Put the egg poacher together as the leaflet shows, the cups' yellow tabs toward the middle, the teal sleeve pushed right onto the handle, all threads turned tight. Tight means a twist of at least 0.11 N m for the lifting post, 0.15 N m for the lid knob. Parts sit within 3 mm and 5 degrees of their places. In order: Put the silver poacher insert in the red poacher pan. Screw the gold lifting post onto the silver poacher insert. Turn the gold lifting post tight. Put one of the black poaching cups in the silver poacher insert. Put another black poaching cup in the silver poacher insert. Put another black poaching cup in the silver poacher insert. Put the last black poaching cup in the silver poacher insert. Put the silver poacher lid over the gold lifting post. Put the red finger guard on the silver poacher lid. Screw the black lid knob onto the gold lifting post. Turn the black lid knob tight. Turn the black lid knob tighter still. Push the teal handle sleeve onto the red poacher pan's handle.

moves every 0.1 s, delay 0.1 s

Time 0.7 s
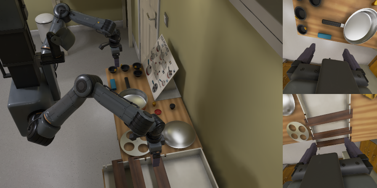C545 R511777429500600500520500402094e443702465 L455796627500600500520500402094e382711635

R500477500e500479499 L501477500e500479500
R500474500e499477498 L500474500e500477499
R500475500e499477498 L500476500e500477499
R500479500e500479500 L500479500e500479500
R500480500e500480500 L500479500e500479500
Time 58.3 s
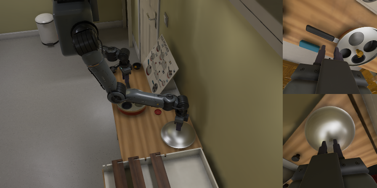C545 R554842521500600501469501405024e465768522 L469832621500600500539500408031e386770654

L490509553501526500500
L491509554501525500500
L490509555501525500500
L490509554501524500500
L490508554501522500500
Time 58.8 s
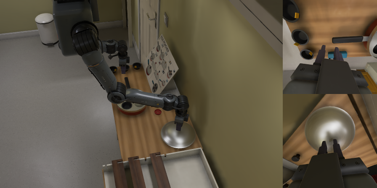C545 R554842521500600501469501405024e465768522 L464837651500600500491500400031e376767638

L490508554500520500500
L490509552500518500500
L492509543501514500500
L494509532501509500500
L497508518500505500500
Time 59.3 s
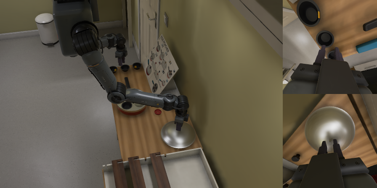C545 R554842521500600501469501405024e465768522 L459841678500600500457500410031e386769628

L499506508
L500503502
L500501501
hold
hold
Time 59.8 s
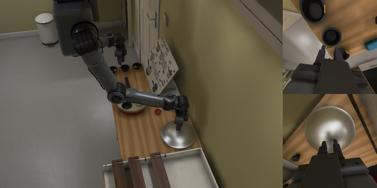C545 R554842521500600501469501405024e465768522 L458844683500600499453500412031e389770630

L500508500
L500515499
L500515499
L500512500
L500507500
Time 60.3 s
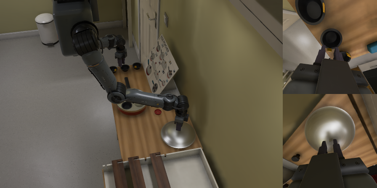C545 R554842521500600501469501405024e465768522 L458849683500600499453500412031e388770633

L500502500
hold
L500500500500500500482
hold
hold
hold
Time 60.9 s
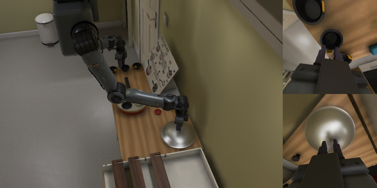C545 R554842521500600501469501405024e465768522 L458851683500600500453500412022e388771633

hold
hold
L500498500500500500496
L501488497
L502477492
L506473479
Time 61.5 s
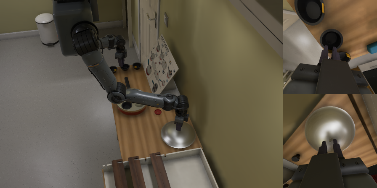C545 R554842521500600501469501405024e465768522 L458847682500600500453500412016e388770632

L511473466500501500500
L514479457
L515487452500501500500
L515491449500502500500
L515492449
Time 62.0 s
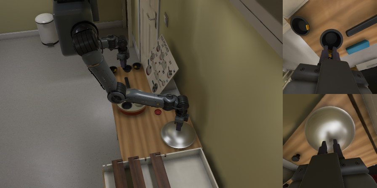C545 R554842521500600501469501405024e465768522 L464836661500600501451500413016e380768632

L515493449499501500500
L516493449499501500500
L516492450499502500500
L515492450
L515492449
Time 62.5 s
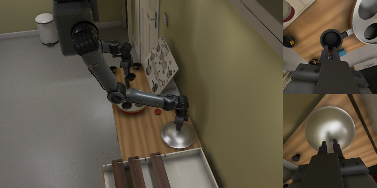C545 R554842521500600501469501405024e465768522 L472832633500600500449500414016e382769645

L516492449500501500500
L516492450500502500500
L515493450499502500500
L515494449
L516497449499501500500
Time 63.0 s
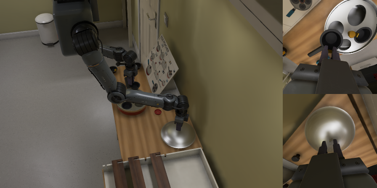C545 R554842521500600500469501405024e465768522 L480828605500600500447500415016e398773647

L516504450500502499500
L513510453
L509517467
L506520481
L503517492
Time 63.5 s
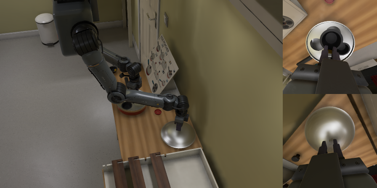C545 R554842521500600500469501405024e465768522 L487833582500600501445501416016e415773639

L501510497
L500504500
hold
hold
L499510501500501501500
L499520501
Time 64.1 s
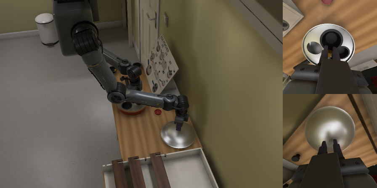C545 R554842521500600501469501405024e465768522 L487837580501600500446500416016e417773637

L500519500
L500513500500500499511
L500507500
hold
hold
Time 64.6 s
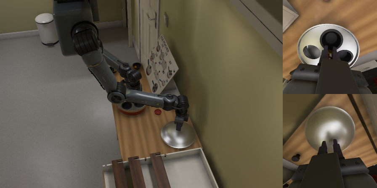C545 R554842521500600501469501405024e465768522 L487845581500600500445500417016e418773637

hold
hold
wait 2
L500488500
L500476501500500500503
L498467504
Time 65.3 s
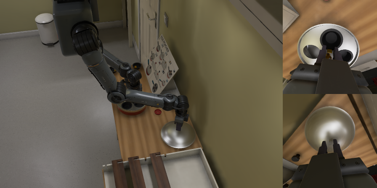C545 R554842521500600501469501405024e465768522 L487843581500600500445500417027e417773637

L495464511500501500500
L488473524500502501500
L483486536500503501500
L479498544500503500500
L478506546500504500500
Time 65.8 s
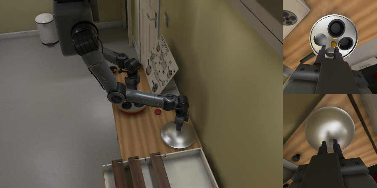C545 R554842521500600501469501405024e465768522 L482828591500600500443500418030e408774642

L478509547500504500500
L478509546501504500500
L478509546501504500500
L479509546500504500500
L478509546500504500500
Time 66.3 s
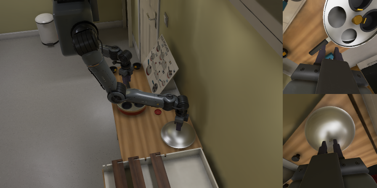C545 R554842521500600501469501405024e465768522 L471832616500600500437500423030e387771650

L478509546500505500500
L479508546501505500500
L479508545501504500500
L479508546501504500500
L479509546500504500500
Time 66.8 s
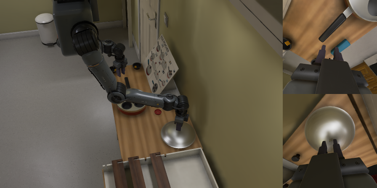C545 R554842521500600501469501405024e465768522 L459837642500600500430500428030e371765643

L479509546500503500500
L479509544501503500500
L483509536
L488509526500501500500
L494508514500501500500
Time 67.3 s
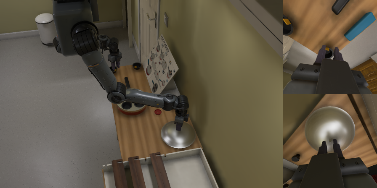C545 R554842521500600501469501405024e465768522 L448842665500600500426500433030e371764630

L497506506
L498503503
hold
hold
hold
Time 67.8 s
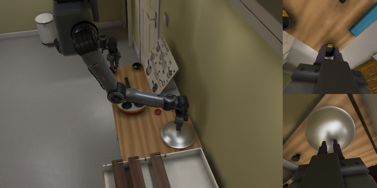C545 R554842521500600501469501405024e465768522 L446844669500600500425500434030e372764630

hold
L500507500
L501514500
L501515500
L501512499
L500507499
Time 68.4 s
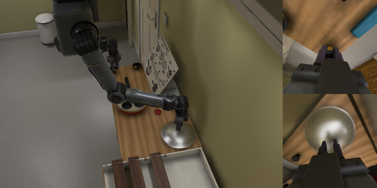C545 R554842521500600501469501405024e465768522 L447849669500600500425500434030e371764634

hold
hold
L500500501500500500483
hold
L500500500
hold
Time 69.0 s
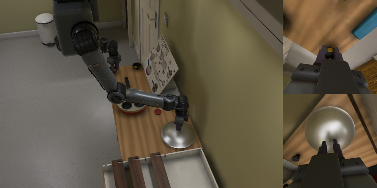C545 R554842521500600501469501405024e465768522 L447851669500600500425500433024e371764636

L500498499
L502491494
L505483487500499500496
L511483473500498500500
L515486461500497500500
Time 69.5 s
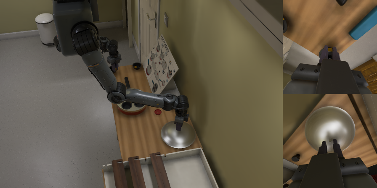C545 R554842521500600501469501405024e465768522 L447847666500600500426500433016e370764634

L517488455500496500500
L517489453500496500500
L518489453500495500500
L517489453499495500500
L517489452499495500500
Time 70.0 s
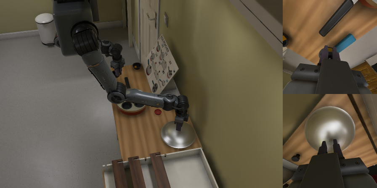C545 R554842521500600501469501405024e465768522 L456840643500600501431501428016e369763647

L517490452499495500500
L517490454500495500500
L517489453500495500500
L517489453499496500500
L517490452499496500500
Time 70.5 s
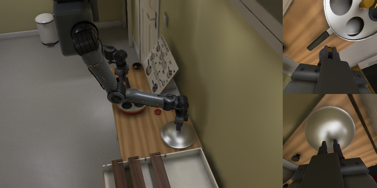C545 R554842521500600500469501405024e465768522 L465834617500600501439501421016e384769656

L517493452499496500500
L517498455500496500500
L513506464500497500500
L509513475499498500500
L504514487
